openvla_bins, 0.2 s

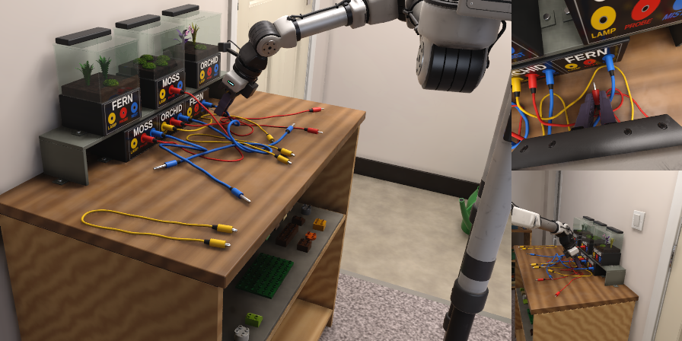R -87 -156 1399, -49 67 56, 41 -39 82, 12. Camera 525, 5 -90 -44

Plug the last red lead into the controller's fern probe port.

126 127 128 117 135 108 0
